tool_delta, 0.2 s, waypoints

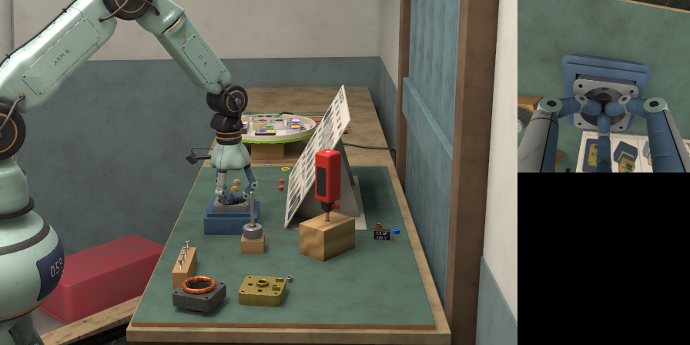R -78 623 1788, 1 100 1, 44 -1 90, 7, tips 0 -12 129, 9 6 129, -9 6 129. Base. Camera 693, -1 29 96, 100 2 0

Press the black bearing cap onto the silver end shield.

R500500500500500500506t500495503i504503503m496503503
